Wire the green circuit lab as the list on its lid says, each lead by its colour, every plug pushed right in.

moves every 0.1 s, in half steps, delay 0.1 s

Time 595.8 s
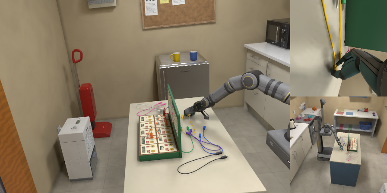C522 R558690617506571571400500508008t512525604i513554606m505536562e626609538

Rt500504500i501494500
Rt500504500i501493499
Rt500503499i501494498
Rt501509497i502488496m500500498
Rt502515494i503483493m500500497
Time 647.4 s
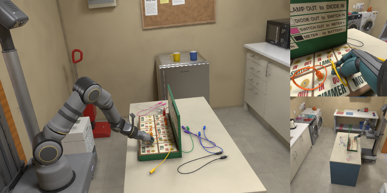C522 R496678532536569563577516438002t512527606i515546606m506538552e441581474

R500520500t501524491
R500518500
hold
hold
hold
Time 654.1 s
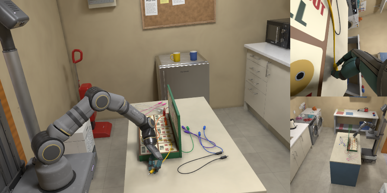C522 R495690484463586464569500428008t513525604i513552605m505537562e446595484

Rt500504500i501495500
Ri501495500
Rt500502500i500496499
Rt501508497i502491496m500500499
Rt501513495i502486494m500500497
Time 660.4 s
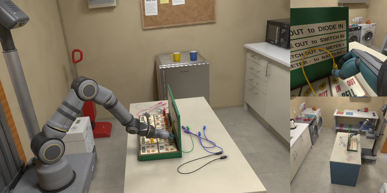C522 R521669521548563561578500438004t513527604i513548605m505538553e436581480

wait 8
R500508502
R497518506502500500500
R497524508
R497524508
R497520504502500500500
R498516502
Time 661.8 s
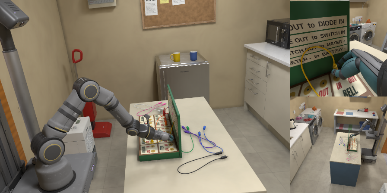C522 R520672522548563561578500438004t513527604i513548605m505538553e437583481

R500512500
R500510498
R500510498
R500508498
R500506498
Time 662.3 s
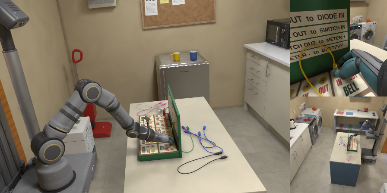C522 R520675523548563561578501438004t513527604i513548605m505538553e439585482

hold
hold
hold
R500504498t500510498i501491497
R500506498500500498500t500512497i502489496
R500510498t500513496i502488495
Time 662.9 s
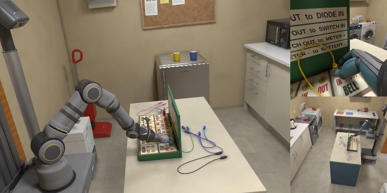C522 R520676523548563561578501438004t514527604i513548605m505538553e439585482

R500514500t501514495i503486494m500500499
R498516500t500516494i503484493
R498518500
R500516498
R500518498
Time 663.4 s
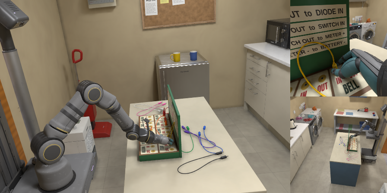C522 R520678523549562562578500438002t515528604i516548605m505538552e440586483

R500518498
R500518498
hold
R500516500
hold
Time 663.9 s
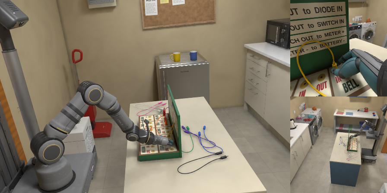C522 R520679523549561562578500438002t517528604i516547605m505538552e441587483

hold
hold
R500506498t497511496i500487495
R501500496500500500500t499504499i500496499
R501498496t500499500i500501500
R501498496498502502500t500499500i501501500
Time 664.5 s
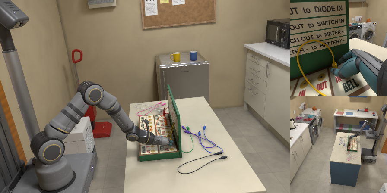C522 R520679523549561562578500438003t517527604i515548605m505538552e441587483

R501492496492508509500t500498500i501502500
R502484500482516519500t500498500i500502500
R503474505475526530500t500497500i500504500e476484508
R505468509469530537500i500503500e490490500
R502468511466534545500
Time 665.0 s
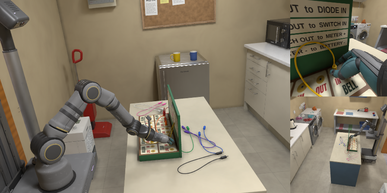C522 R520677522548571551572500431010t517523604i516552605m505538552e438586484

R500472510465534549500i500501500m500500501
R498474510463536552500t498501500i499503500m500499504
R496476510463534552500t497500500i498503500m500498506
R497478508467532549500t496500500i497503500m500498506
R497482506472526542500m500499506
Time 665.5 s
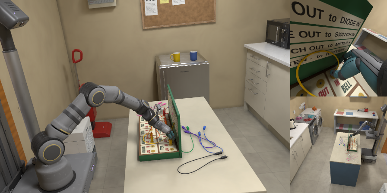C522 R521672524532592521553501415011t515523604i515555605m505537557e442590484

R497486504481518527500
Rm500500502
Rm500501502
hold
hold
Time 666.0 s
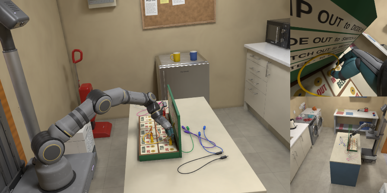C522 R520670524519598509545500411011t513523604i513556605m506536561e446600488

hold
Ri503500500m499494503
Ri505499500m499498507
Rm499506513
Rm499508514
Rm499509514
Rm500512513
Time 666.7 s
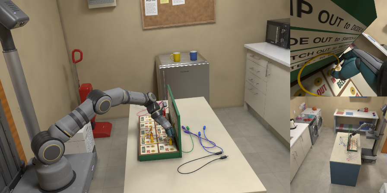C522 R520670524519598509545499411011t513523604i518556605m505537572e446600488

Rm500513512
Rm500513510
Rm500509508
Rm500506507
Rm500505506
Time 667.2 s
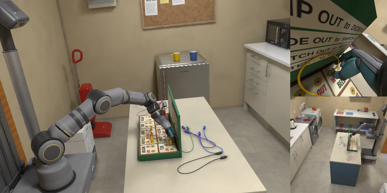C522 R520670524519598509545499411020t513523604i518555605m504555592e446600488

Rm500505506
Rm500505505
Rm500505505
Rt500506500i500494500m500491503
Rt500510501i499490500m499489503
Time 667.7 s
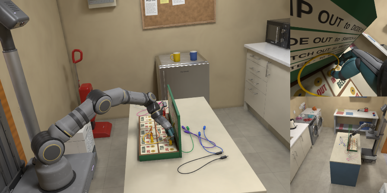C522 R520670524519598509545499411024t513523604i518555605m504562600e446600488

Rm499489503
Rt500506500i500494500m500489501
Rm500492501
hold
hold
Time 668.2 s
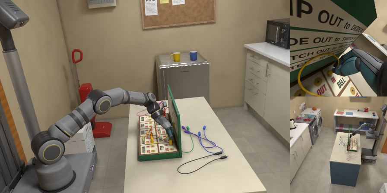C522 R520670524519598509545499411002t513532605i518546606m503548605e446600488

hold
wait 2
R500502498
R500506498
R500510498
R501514496
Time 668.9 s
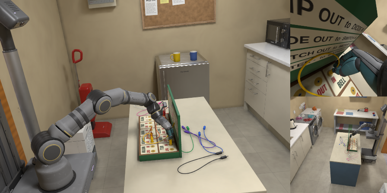C522 R520670524519598509545499411000t513533604i518545606m503545605e446600488

R501514496
R499516496
R498516498t500501500
R498520500m500501501
R500524500t499503500m501503502
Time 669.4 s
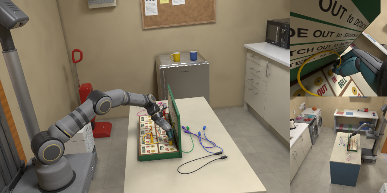C522 R520672524520598509544499410001t513531605i518545606m503544604e446601488

R500526500t499505499m501505504
R502526500t499506498i500500499m501508505
R500528500t498508498m500511506
R500532500t498508497i499501499m498512507
R502538500
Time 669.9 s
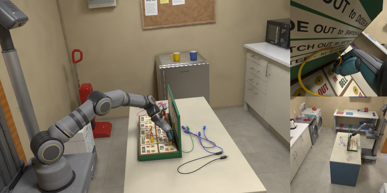C522 R520674524520598509544499410000t514532605i518546605m504543603e447602488

hold
R504502501500500502500t497502499i500499501m499505504
R502500500t498503499m499508506
Rt498505498m499509506
Rt498506498m500511506
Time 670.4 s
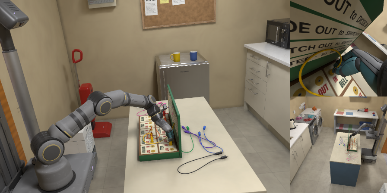C522 R520673524519598509545499410001t512531605i517546606m503543603e447602488

Rt499507497i501499499m500513506
R503506496t499507497i501498498m501515506
R503504496
R503500496500500502500
R503494496
Rt500498501i499500501m499494497
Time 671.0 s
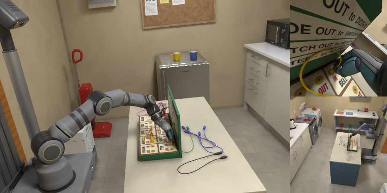C522 R520673524519598509545499410002t510535603i519546605m504552608e446601488

Rt501497502i498499501
Rt502496503i498497501
Rt503497502i500499500
Rt501500500i501500499
Rt499502499i503510502m500499500
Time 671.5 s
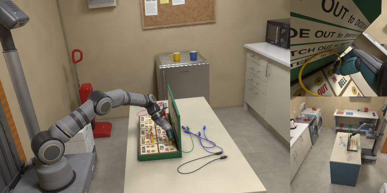C522 R520672524519598509544499410003t512530606i517545606m503546605e447601488

Ri503511502
Rt499504498i502511502
Rt500504498i500506501
Rt498489500i498511501m500513500
Rt497478499i498511501
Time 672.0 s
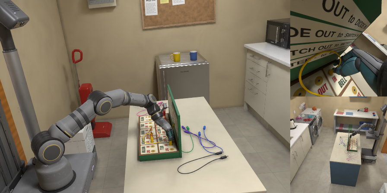C522 R520672524519598509545500410003t511533604i519551608m503546605e446601488

Rt497476499i499511500m500513500
Rt498486499i500511500m500507500
Rt500499500i501511499
Rt501505500i501511499
Ri501511499
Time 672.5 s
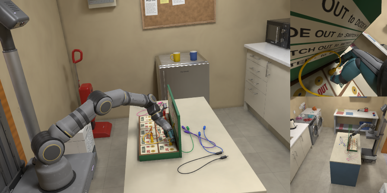C522 R520672524519598509544499410038t508513604i518565609m503561605e446601488

Rt500504500
hold
hold
R500496498t504501501i494509497m501479479
R500494498i494503497m502476457
R500490498i495501497
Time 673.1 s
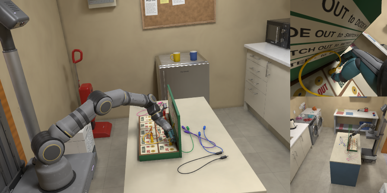C522 R520672524519598509545499410034t509518604i518573608m504556603e446601488

R500484498
R500472498500500498500i500495499
R499458494501498496500i500490500
R493438472492494497500i500488500
R487426443482486499500t501502500i500498500
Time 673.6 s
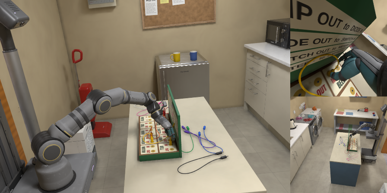C522 R520669524519598509545499411022t512519605i513570606m505537563e446599487

R480434403465478504500t501513497i501490498m500500499
R473454372454472510500t501500500i500497500m500499500
R471474351446464517500t501508498i501488498m500500499
R469484340447454523500t499494501i499500501m500500501
R467486336453444526500
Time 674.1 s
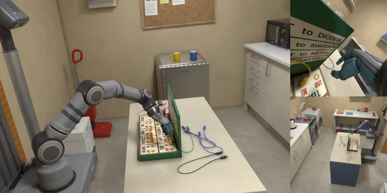C522 R516658506516598491557483420012t513524604i513559605m505536562e441584479

R465488336460434530500t499494501m500500501
R464488333468428531500
R464490333470424533500
R462490333468426533500
R461492335462432532500
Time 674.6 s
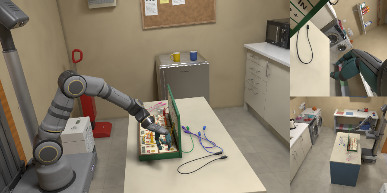C522 R510655474508595470588479457016t512519605i513560606m505537563e428569463

R461492339454444531500
R463494339447456527500
R466494344445470525500
R469494353448484521500
R476494380458494517500
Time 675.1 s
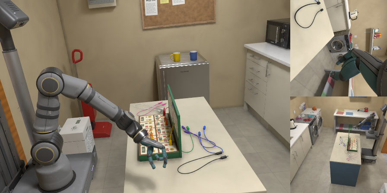C522 R502653442505583445600492497016t512519605i513560606m505537563e416563453

R483494410472500511500
R491496446
R495498473491502503500
R498500489
hold
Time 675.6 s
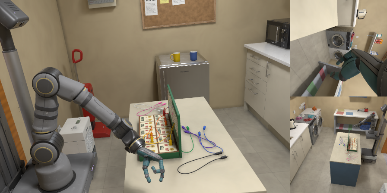C522 R498652425501571430600500501016t512519605i513560606m505537563e415563451

hold
hold
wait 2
B500498503
B500495509
B499490517
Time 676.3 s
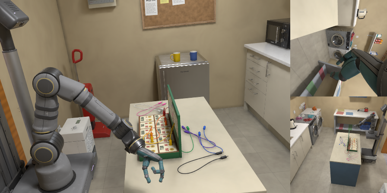C522 R498652425501571429600500501016t512519605i513560606m505537563e415563451

B499486524
B499482530
B499478537
B499474544
B499471550
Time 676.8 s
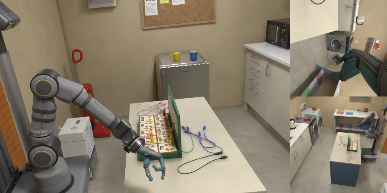C522 R500652428508571430599500511016t512519605i513560606m505537563e415563447

B499467556
B499464561
B499461566
B499459571
B499456575
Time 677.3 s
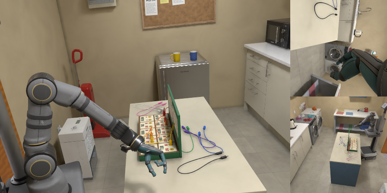C522 R503652435522571433595500532016t512519605i513560606m505537563e416563436

B499453579
B499451582
B500450585
B500449587
B500448589
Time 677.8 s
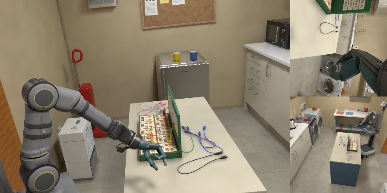C522 R504652445541571442582500557016t512519605i513560606m505537563e420563421

B500448590
B500447591
B500447590
B500447589
B500448588
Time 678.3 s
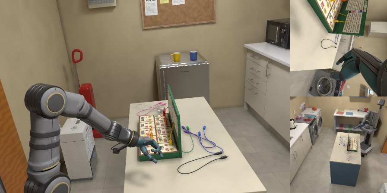C522 R502652457557571458560500580016t512519605i513560606m505537563e430563407

B500449587
B500451584
B500453581
B499455578
B499457574
